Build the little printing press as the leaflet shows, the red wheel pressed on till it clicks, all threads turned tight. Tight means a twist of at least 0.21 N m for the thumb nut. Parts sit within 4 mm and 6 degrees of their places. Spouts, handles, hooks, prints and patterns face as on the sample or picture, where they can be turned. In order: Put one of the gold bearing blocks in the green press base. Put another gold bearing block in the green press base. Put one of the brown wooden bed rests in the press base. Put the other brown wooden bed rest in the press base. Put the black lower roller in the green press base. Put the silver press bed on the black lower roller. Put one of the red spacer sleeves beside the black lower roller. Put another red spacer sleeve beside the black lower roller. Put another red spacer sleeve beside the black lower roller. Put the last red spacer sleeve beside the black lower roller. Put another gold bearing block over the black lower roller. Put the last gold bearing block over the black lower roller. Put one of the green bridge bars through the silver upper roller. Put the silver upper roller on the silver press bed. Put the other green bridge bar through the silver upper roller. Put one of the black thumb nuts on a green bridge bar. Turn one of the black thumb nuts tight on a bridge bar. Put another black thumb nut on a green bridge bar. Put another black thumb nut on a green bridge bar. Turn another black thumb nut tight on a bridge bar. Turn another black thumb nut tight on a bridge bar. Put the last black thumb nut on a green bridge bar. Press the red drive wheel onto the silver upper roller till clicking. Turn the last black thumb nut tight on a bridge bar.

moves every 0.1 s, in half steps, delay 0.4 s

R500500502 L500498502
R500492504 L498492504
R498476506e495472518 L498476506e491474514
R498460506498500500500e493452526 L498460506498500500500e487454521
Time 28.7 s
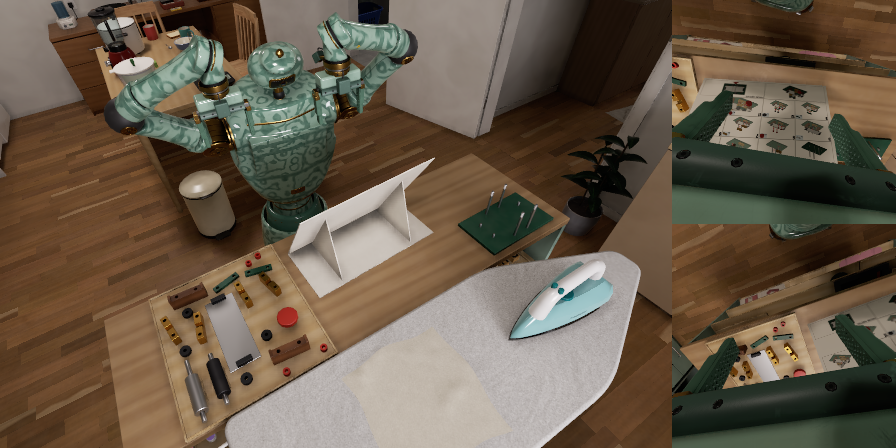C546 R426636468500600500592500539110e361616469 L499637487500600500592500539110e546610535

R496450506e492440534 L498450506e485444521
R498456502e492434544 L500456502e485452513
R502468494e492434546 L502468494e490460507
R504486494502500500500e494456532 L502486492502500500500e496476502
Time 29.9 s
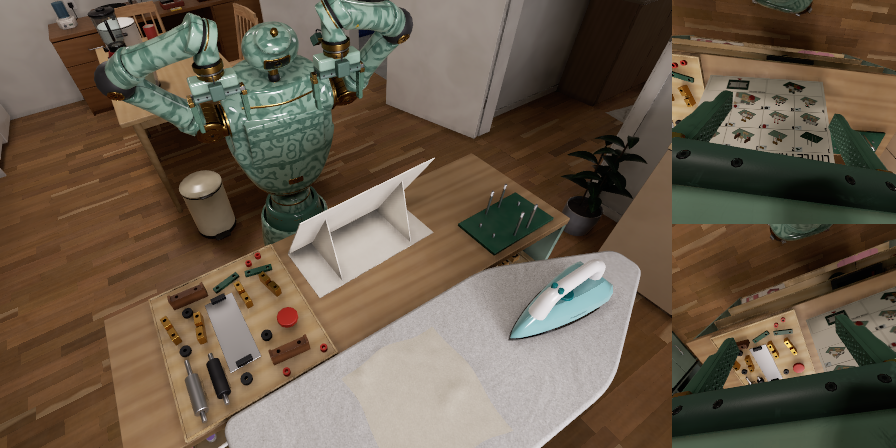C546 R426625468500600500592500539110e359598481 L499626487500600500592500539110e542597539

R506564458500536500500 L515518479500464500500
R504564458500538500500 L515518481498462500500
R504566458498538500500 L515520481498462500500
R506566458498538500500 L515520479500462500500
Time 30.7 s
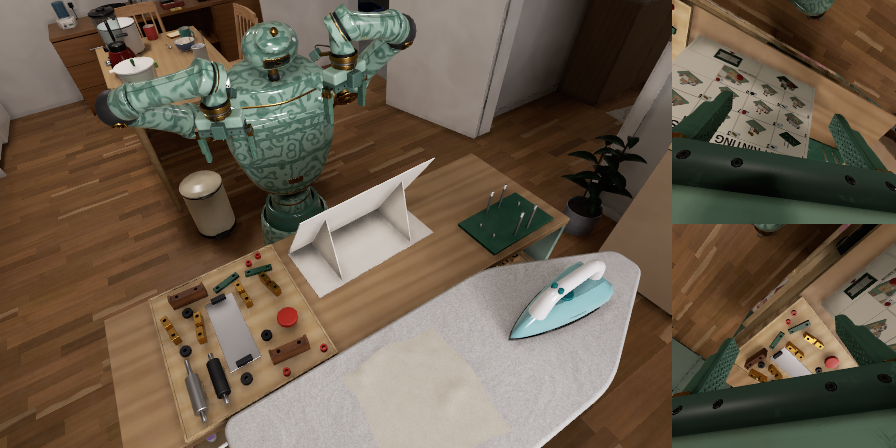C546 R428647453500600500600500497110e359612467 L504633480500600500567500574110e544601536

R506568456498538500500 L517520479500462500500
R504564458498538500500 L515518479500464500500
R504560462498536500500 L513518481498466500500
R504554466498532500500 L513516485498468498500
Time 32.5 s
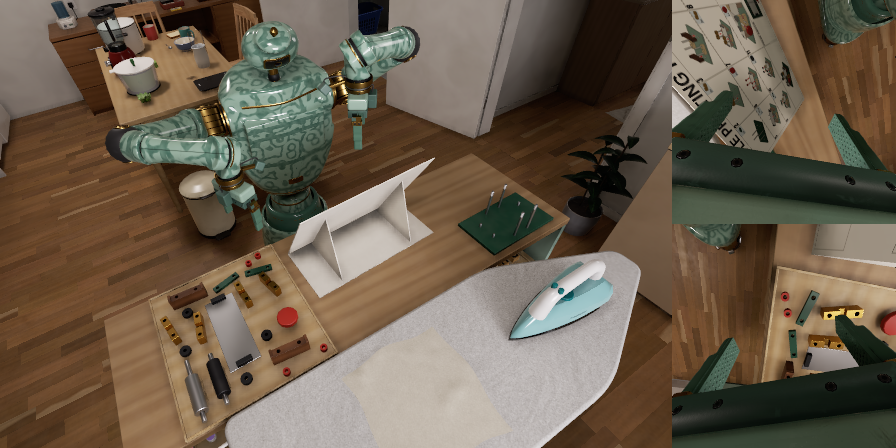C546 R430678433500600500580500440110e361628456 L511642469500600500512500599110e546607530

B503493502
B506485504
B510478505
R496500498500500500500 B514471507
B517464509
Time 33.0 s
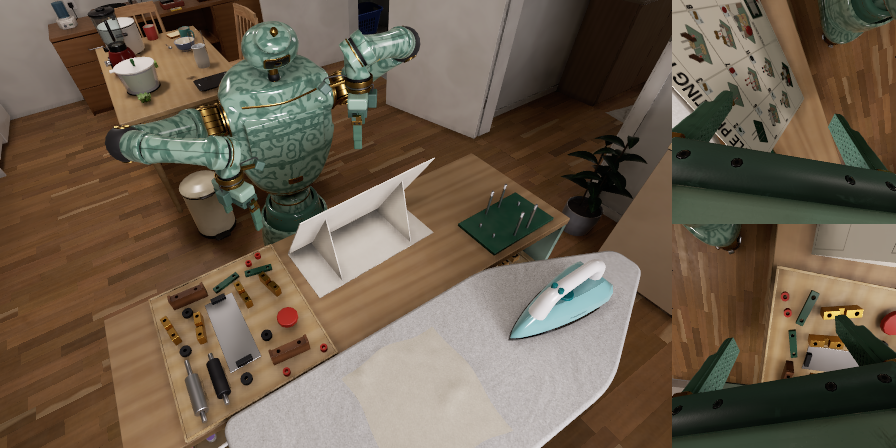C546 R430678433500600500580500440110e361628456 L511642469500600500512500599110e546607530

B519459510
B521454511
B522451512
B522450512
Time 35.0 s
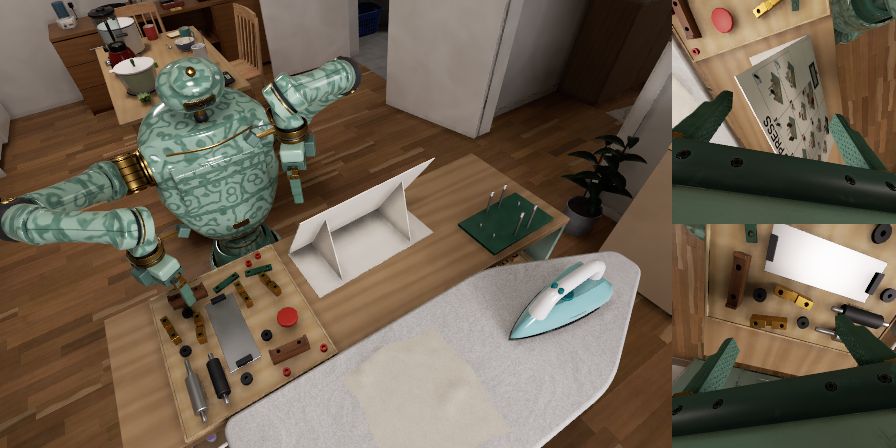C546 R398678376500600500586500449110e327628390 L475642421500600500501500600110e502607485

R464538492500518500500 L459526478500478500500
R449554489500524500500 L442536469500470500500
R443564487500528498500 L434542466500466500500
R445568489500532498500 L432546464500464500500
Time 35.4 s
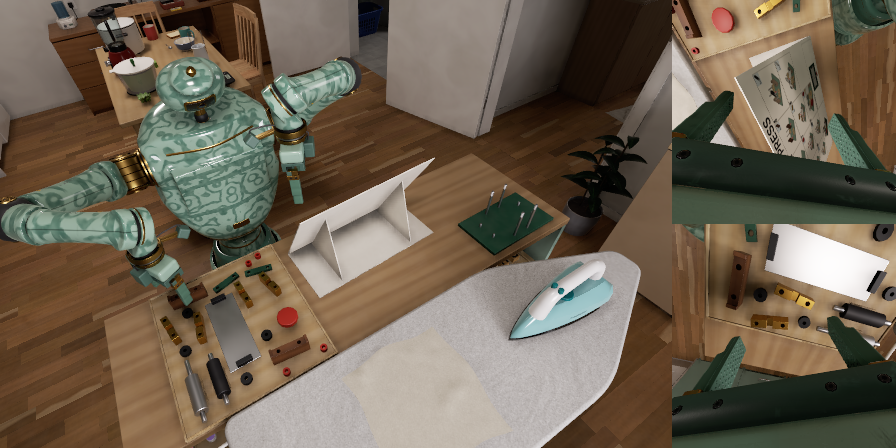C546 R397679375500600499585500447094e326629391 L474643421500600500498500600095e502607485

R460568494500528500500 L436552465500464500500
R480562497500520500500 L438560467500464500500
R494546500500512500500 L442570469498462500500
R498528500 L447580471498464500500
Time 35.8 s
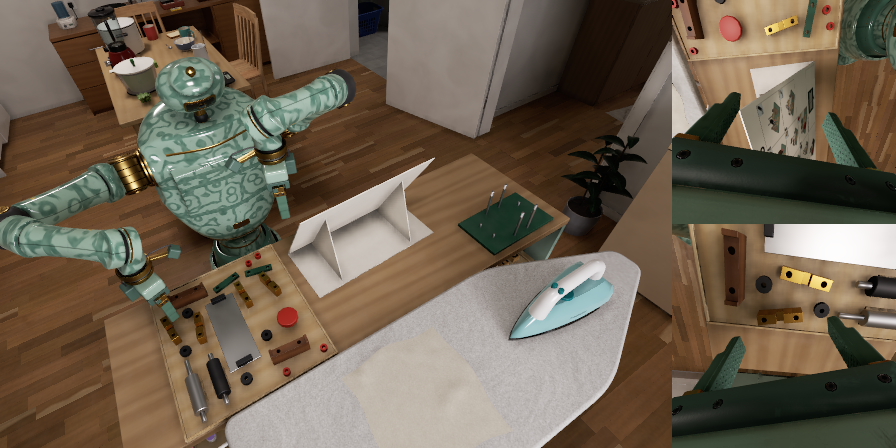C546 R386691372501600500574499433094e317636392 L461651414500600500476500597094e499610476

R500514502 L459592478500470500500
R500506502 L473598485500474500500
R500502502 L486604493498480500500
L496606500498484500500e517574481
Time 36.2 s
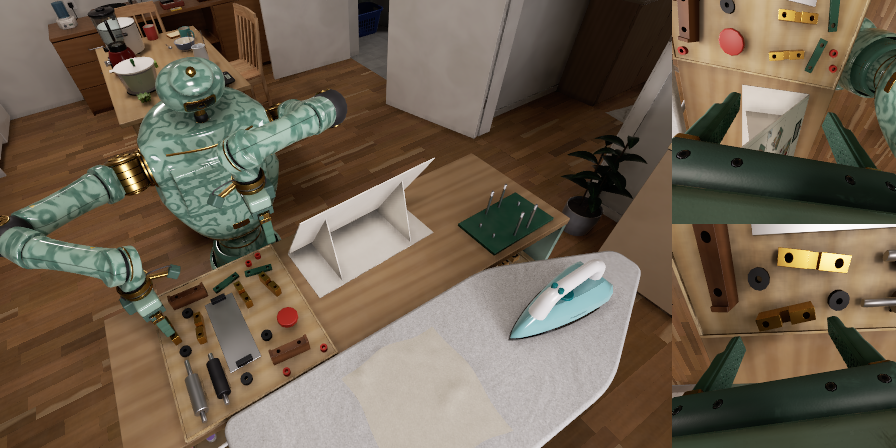C546 R382704372500600500564499423094e312643392 L447667406501600500448500585094e491620463

L500598502500488500500e517570487
L500590502500490500500e511558491
L500564500500492500500
L500540502
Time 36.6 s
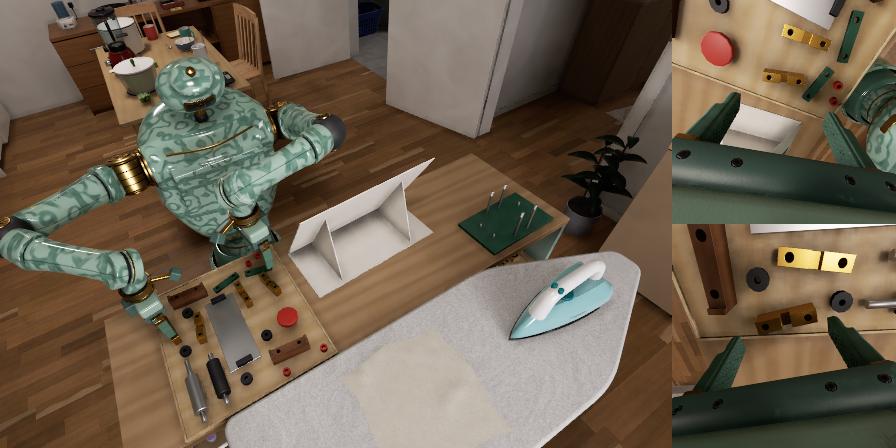C546 R382705372501600500564499423094e312644392 L443686404501600500436500577094e491630458

L500522502
L500510500
hold
hold
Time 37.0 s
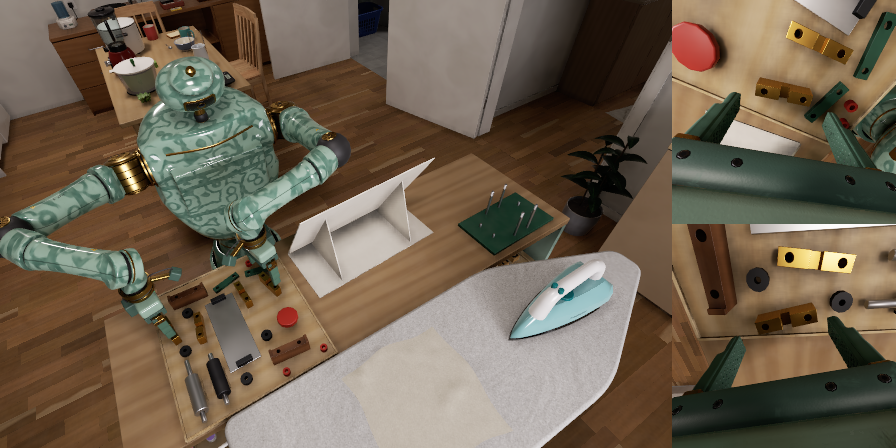C546 R382705372501600500564499423094e312643392 L443703404501600501431500572094e493642455

hold
R502516500 L500516504498500500500
R502534498 L500536508
R502544498 L502546506
R500540500 L500542502
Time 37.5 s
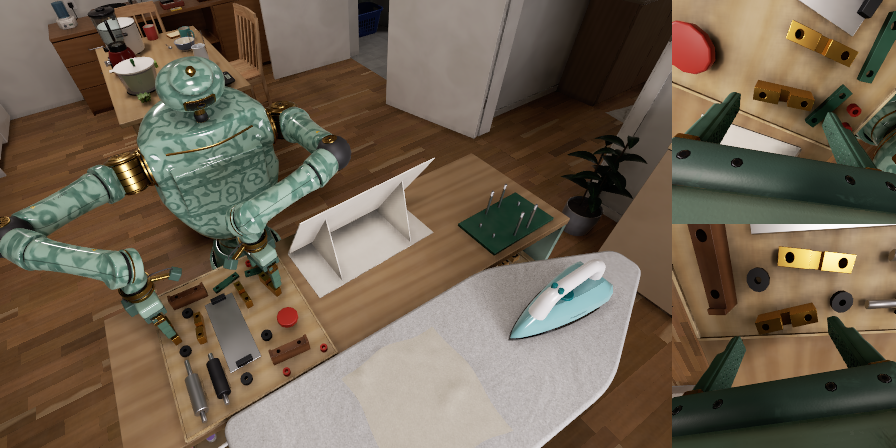C546 R382705372501600500564499423094e312643392 L443705404501600501431500572094e494644455

R498532502 L500532502
R498520502 L500522502
R500508502 L500510502
hold
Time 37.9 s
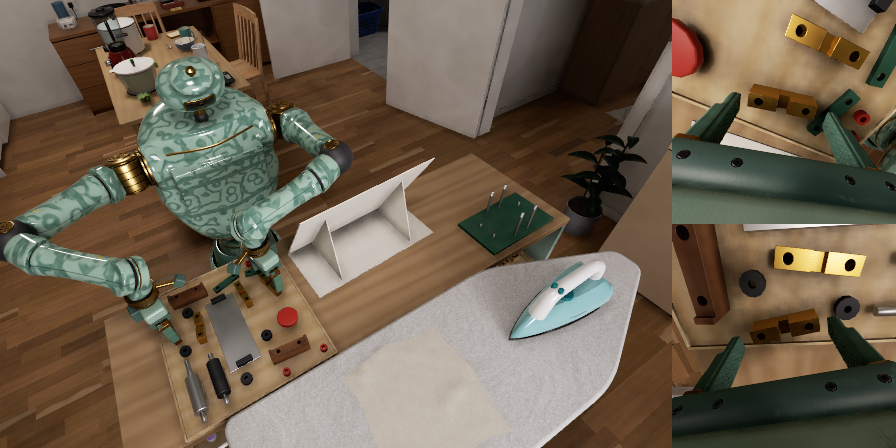C546 R383712371500600500564500423094e313646391 L443713405501600500431501572094e494648455

hold
R500500500500500500460 L500498500500500500460
R500500500500500500460 L500498500500500500460
R500500502500500500460 L500500500500500500460
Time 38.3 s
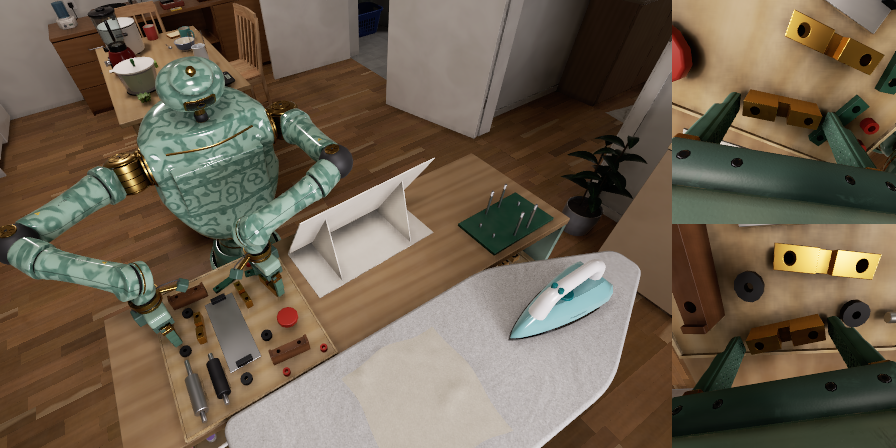C546 R383716371500600500564499423094e313648391 L443717405501600500431501572094e494651455

R500500502500500500490 L500500502500500500490
R500498502500500500490 L500500502500500500490
R500498502500500500490 L500500502500500500490
hold
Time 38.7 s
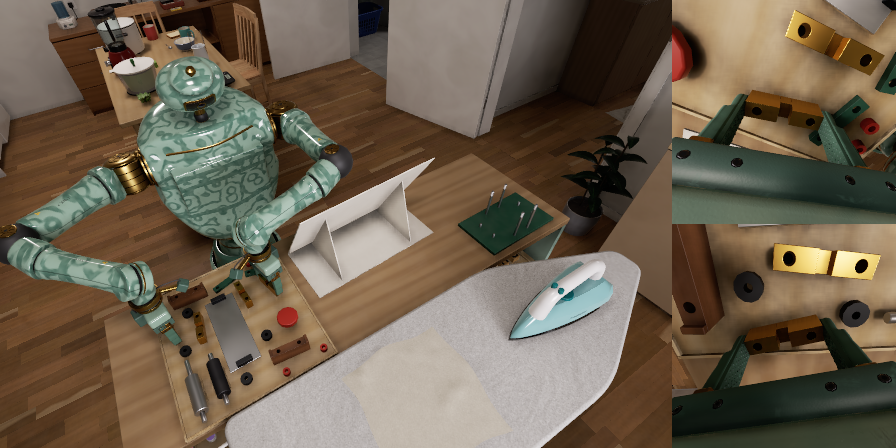C546 R383716371501600499564499423079e313648391 L443717405501600500431501572079e494651455

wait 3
R500482500 L500484502
R500462500 L500464502
R500428500 L498430500
R500402502500502500500 L498406502
R500390500500514500500 L498392502500496500500
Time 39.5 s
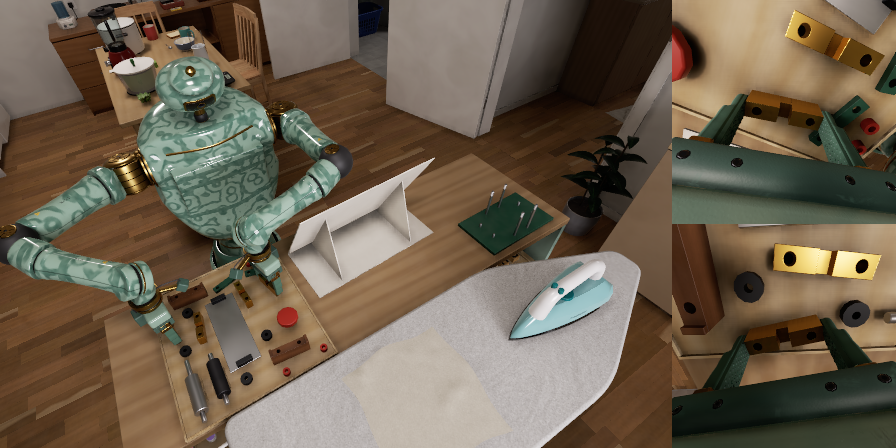C546 R383716371501600499564499423079e313648391 L443717405501600500431501572080e494650455

R502388498500528500500 L500388502500494500500
R504394492500536500500 L500388502500492500500
R507400486500538502500 L500390502500492500500
R509406482500538502500e524450505 L498390502500492500500
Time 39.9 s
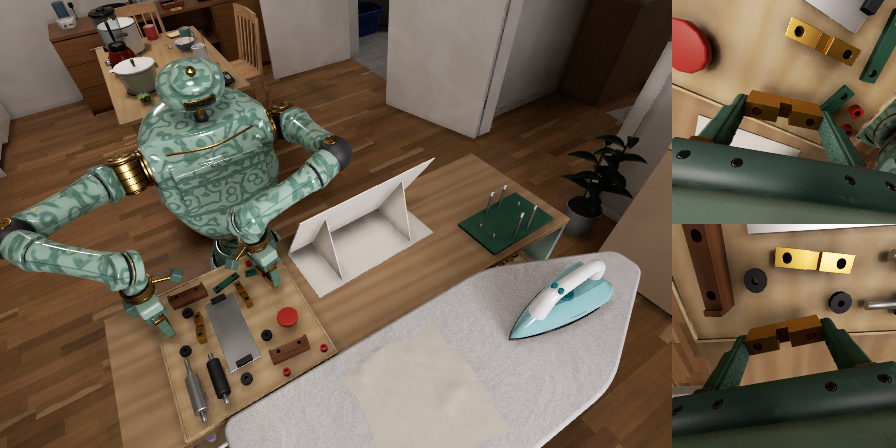C546 R383703371501600499564499423079e312643392 L443704405501600500431501572080e494643456

R511410479500538500500 L500390502500492500500
R509412476498540500500 L506390504500488500500
R509414478498538500500 L518394505500484500500
R511416477498538500500 L538400510500478500500
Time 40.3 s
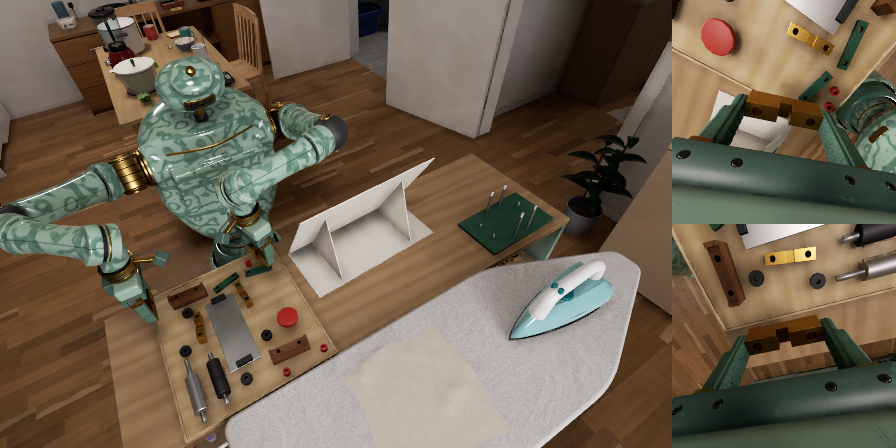C546 R383681370500600500544500410079e314634393 L443681405501600500427501568080e492629458

R511418477500538502500 L555412515498472500500
R511422477500536502500 L569432520498466500500
R511430481498532500500 L577454522500464500500
R507450486498522500500 L583472522502464500500
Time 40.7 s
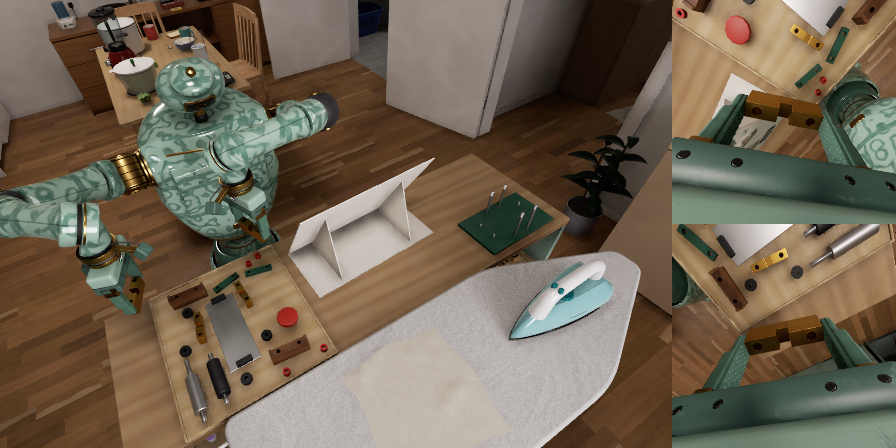C546 R385662365500600500517500401079e321624394 L445658405500600501421500562080e487616463

R502468492500514500500 L585484523500464500500
R500484496 L583492522500464498500
L573496520500468498500
R500496502498500500500 L551498515500478500500
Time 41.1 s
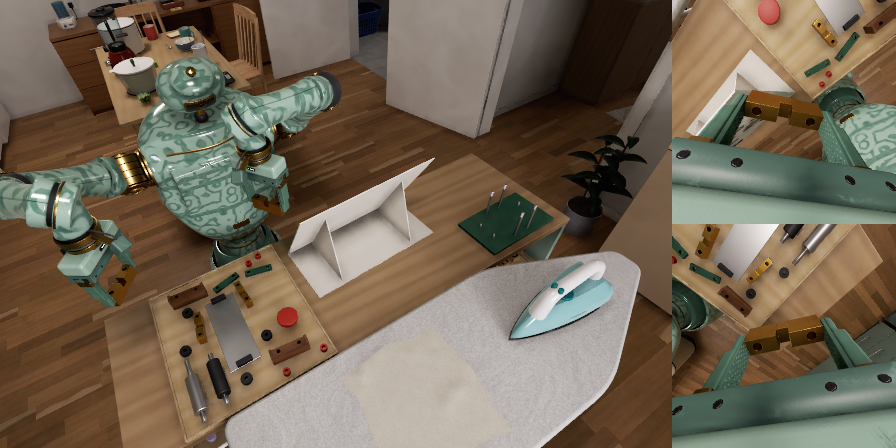C546 R388646360500600500490500400079e329615396 L459644409500600500409500542080e490608471

L532498510500486500500
L514498507
R498498502
hold
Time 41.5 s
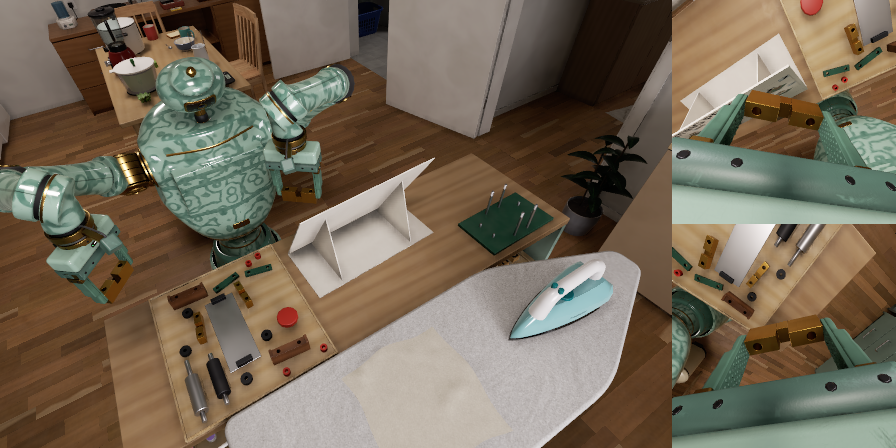C546 R389642359500600501484501401079e332613397 L476642413500600500401500517080e498608479

hold
hold
L500498502 B500503500
B501508500
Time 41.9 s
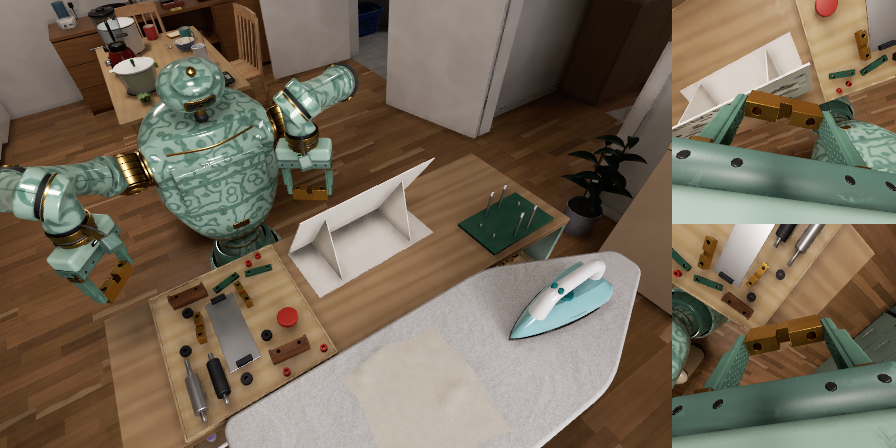C546 R389642359500600500484500401079e332613397 L480642414500600500401500511080e500608480

B502514500
B502520500
B502527500
B503532500
B504537500
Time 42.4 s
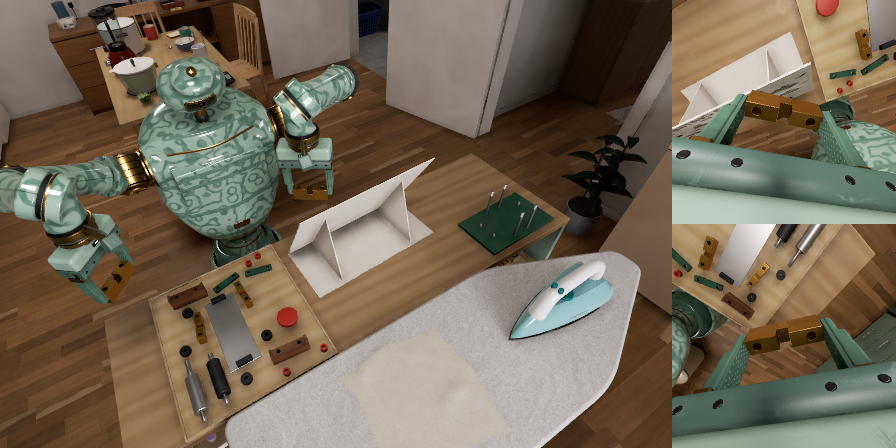C546 R390642359500600500484500401079e335613398 L482642415500600500401500511080e503608482

B504542500
B505548500
B505552500
B506555500
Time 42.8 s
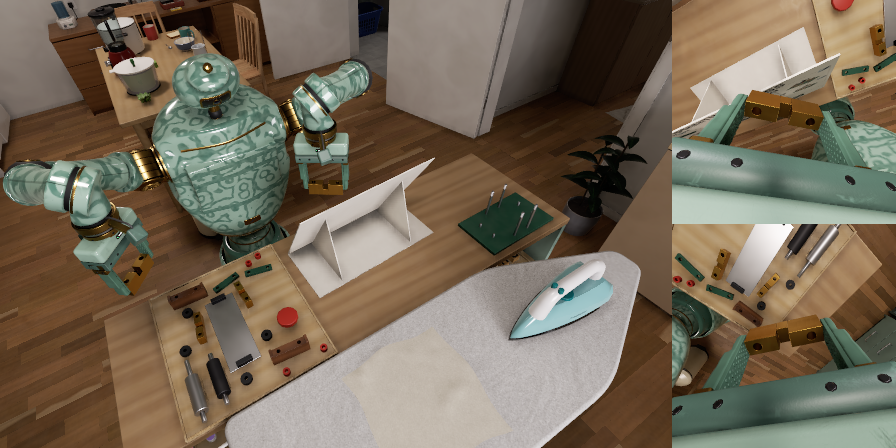C546 R399642364500600500484500401079e343613402 L491642419500600500401500511080e511608485

B506560500
B506564500
B506566501
B507569501
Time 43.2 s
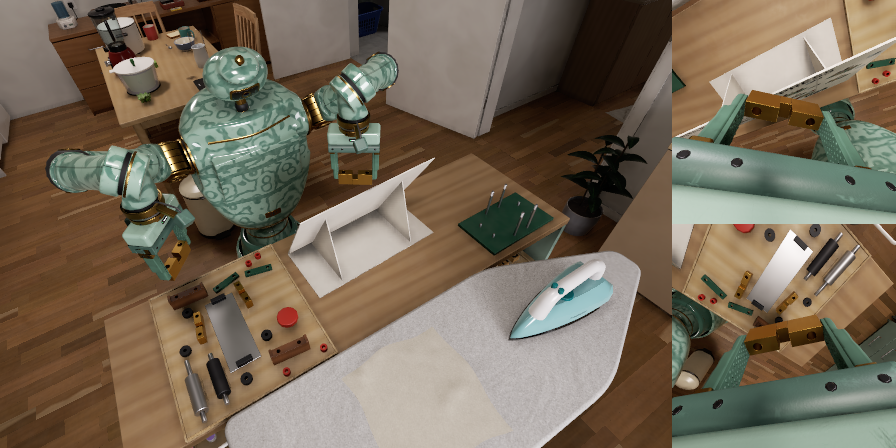C546 R418642372500600500484500401079e361613410 L510642427500600500401500511080e529608493

B508571500
B508573500
B507574500
B507575500
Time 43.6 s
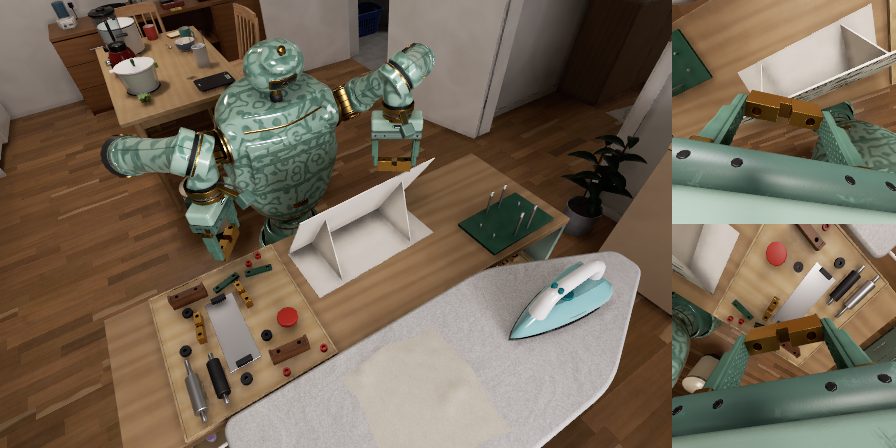C546 R443642383500600500484500401079e386613421 L534642438500600500401500511080e554608504

B507575500
B508575500
B508573500
B507572500
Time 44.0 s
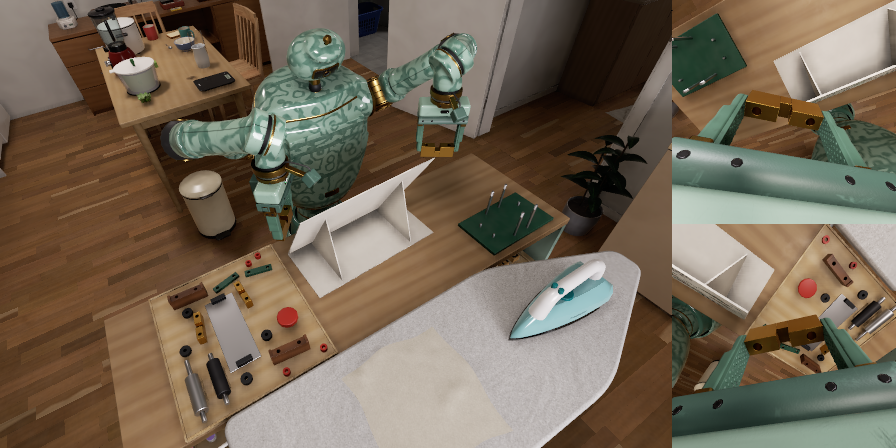C546 R471642395500600500484500401079e414613434 L563642450500600500401500511080e583608517

B507571500
B507568500
B507566500
B506563500
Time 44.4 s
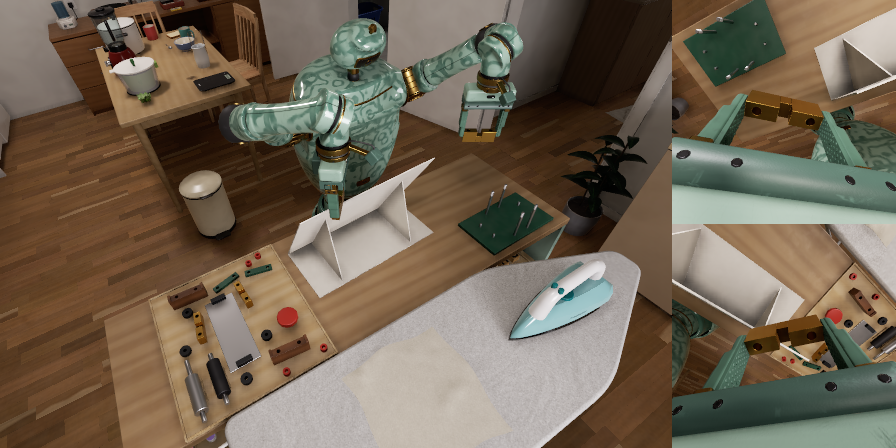C546 R501642408500600500484500401079e444613447 L592642463500600500401500511080e612608530

B506559500
B505554501
B505551501
B505546500
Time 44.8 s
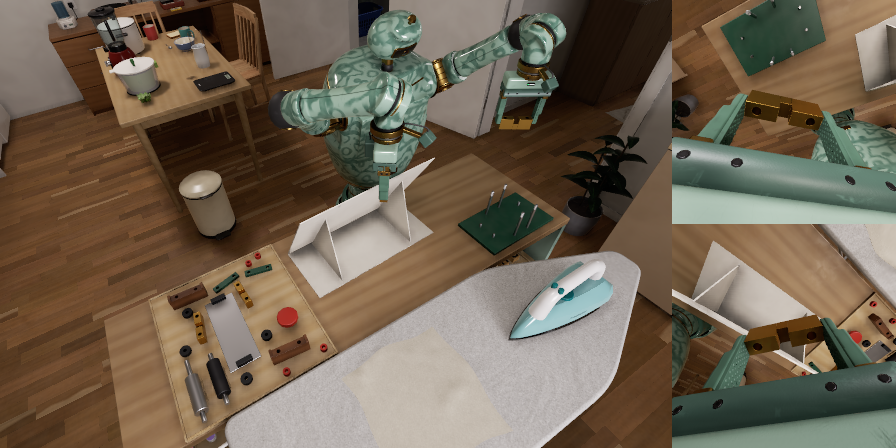C546 R528642420500600500484500401079e471613459 L619642475500600500401500511080e639608542

B504542500
B503536500
B503531500
B503525500
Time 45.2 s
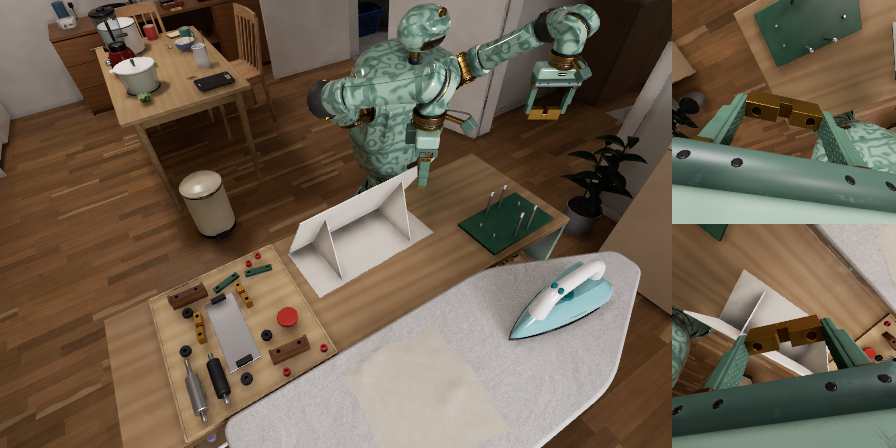C546 R550642430500600500484500401079e493613468 L641642485500600500401500511080e661608552

B502518500
B501512500
B501507500
hold
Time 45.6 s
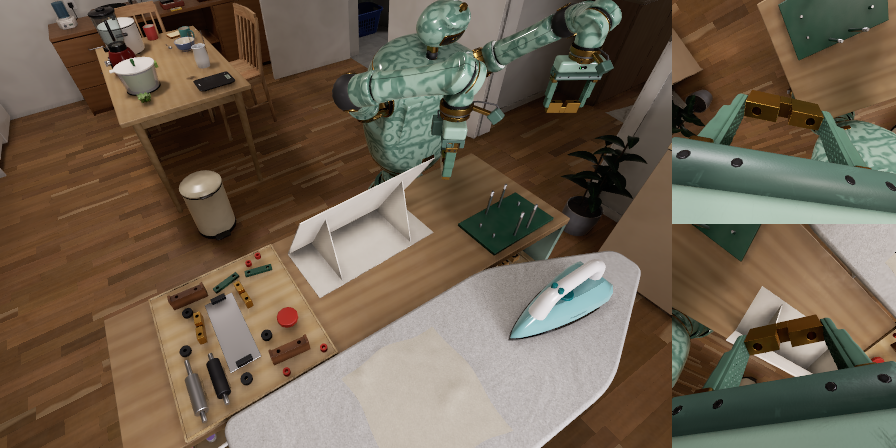C546 R564642437500600500484500401079e507613475 L656642492500600500401500511080e675608559

hold
hold
hold
hold
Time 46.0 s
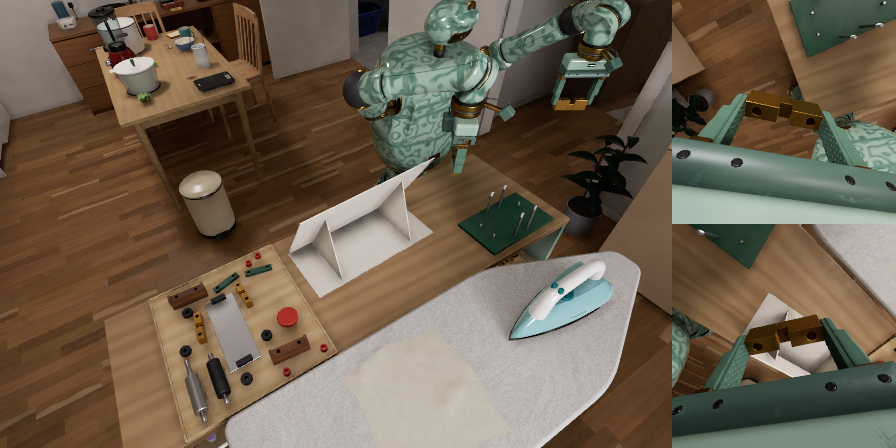C546 R570642439500600500484500401079e513613477 L661642494500600500401500511080e681608561

hold
hold
L488504495500496500500
L473514487500492500500
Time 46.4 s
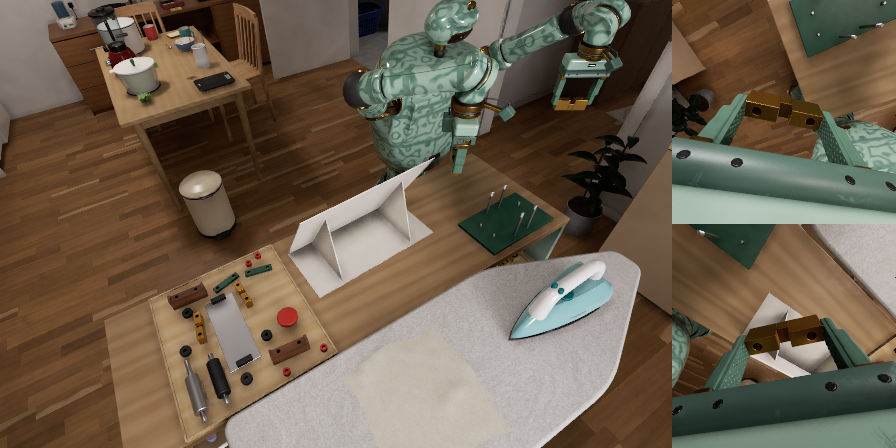C546 R570642439500600500484500401079e513613477 L661642494500600500401500511080e681608561

L451528473500484500500
L434540464500478500500
L424548458500476498500
L420550456500474498500
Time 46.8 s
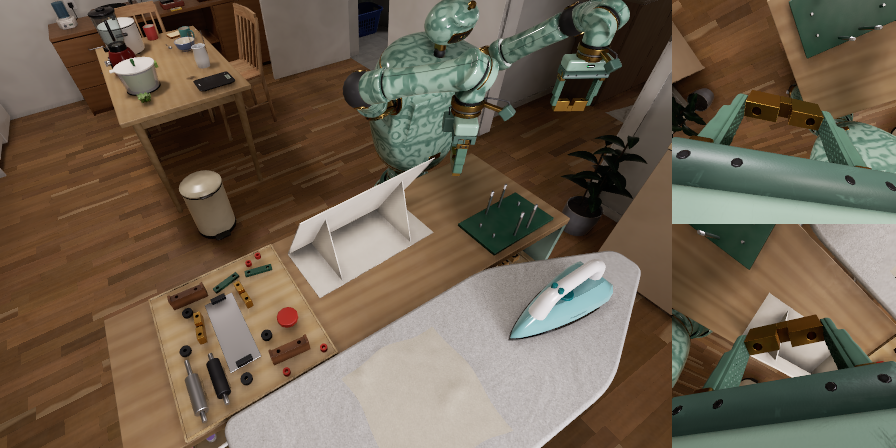C546 R570642439500600500484500401079e513613477 L660643493500600500400500509080e681609560

L420550456500474500500
L420550454498474502500
L420552454498472500500
L422556456500472500500
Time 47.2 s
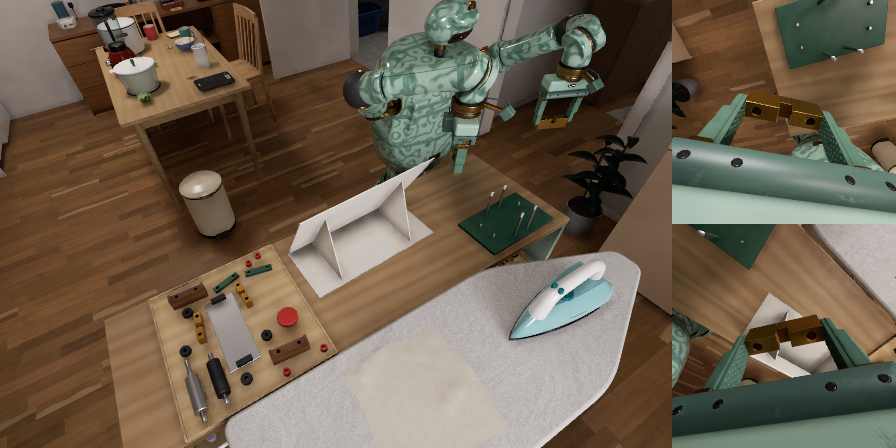C546 R570642439500600500484500401079e513613477 L644654484501600501400501490080e673614548

L424560458500470500500
L434566462498470500500
L455574476498470500500
L477576489500472500500
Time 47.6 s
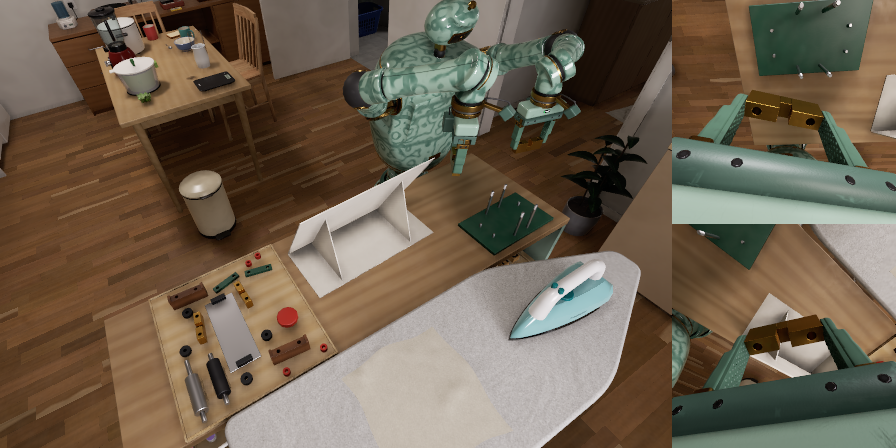C546 R570642439500600500484500401079e513613477 L629664475501600501404501473080e665620539

L492560498500482500500
L498538502500492500500
L500518502
L500508502
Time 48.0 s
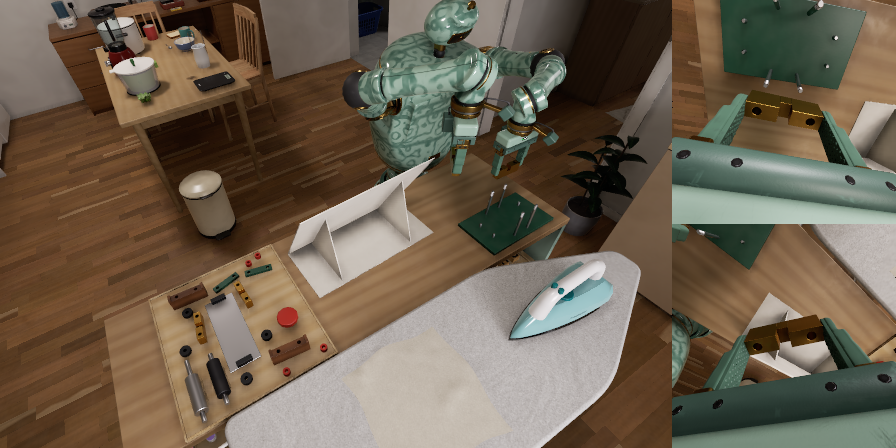C546 R569642439500600500484500401079e513613477 L617679469500600501412501453080e655630530

hold
hold
hold
L500498504
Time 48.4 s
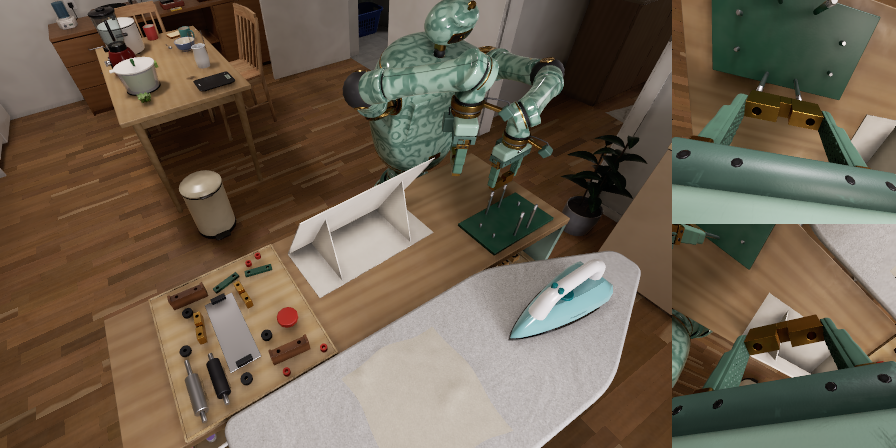C546 R569642439500600500484500401079e513613477 L616688468500600501415501448080e656636529

L502500506
L502502506498500500500
L502504506498502500500
L502506508
L504506508
L502506508
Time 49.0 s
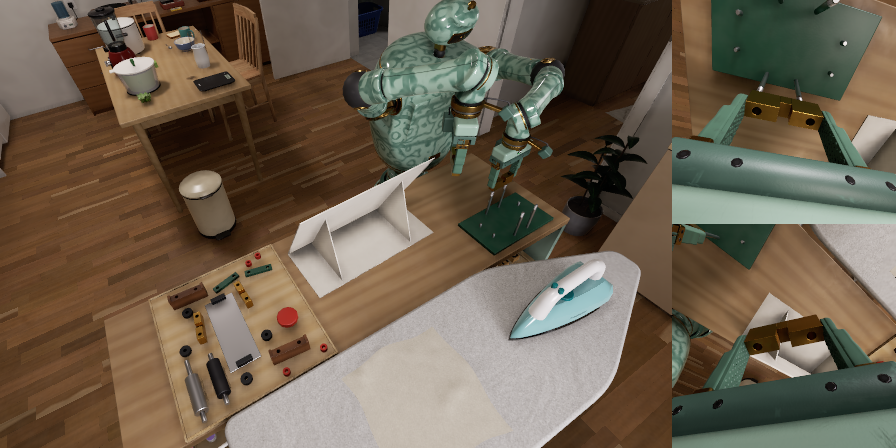C546 R569642439500600500484500401079e513613477 L617688469500600501415501448080e656636529

L502506506
L500508504
L500508502
L500508502e502516496
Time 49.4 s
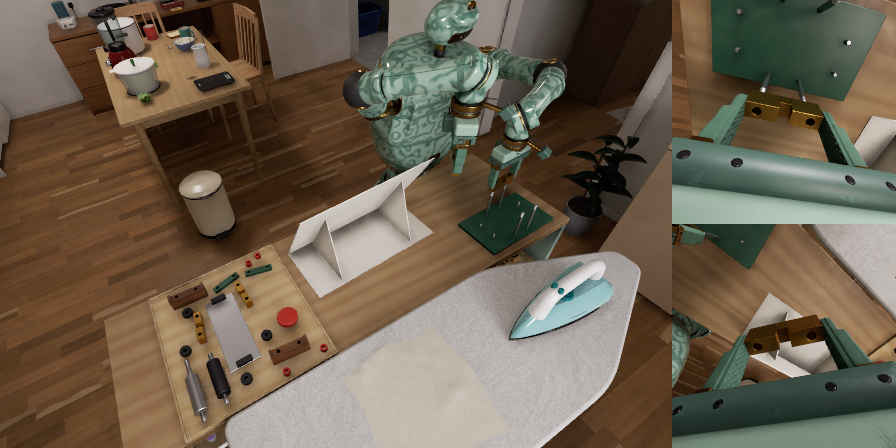C546 R569642439500600500484500401079e513613477 L617690470500600501414500449080e658637529

L500510502e504516498
L500498502e498494500
hold
hold
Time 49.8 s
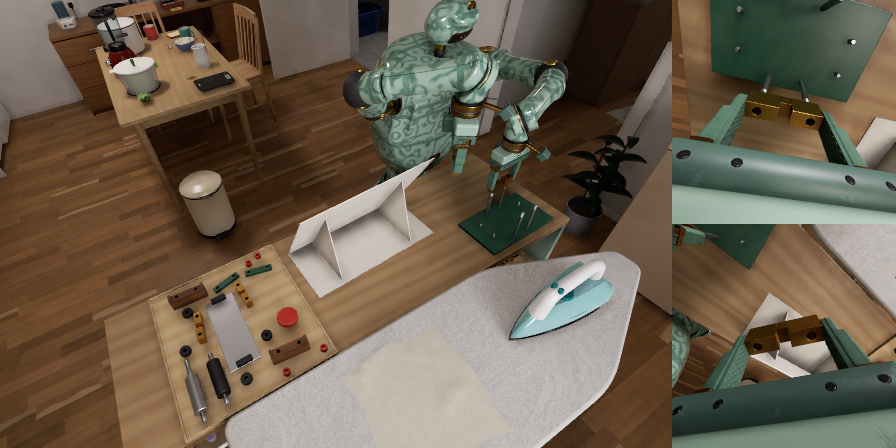C546 R569642439500600500484500401079e513613477 L617692470500600501414500449080e659638529

hold
hold
hold
L500496500
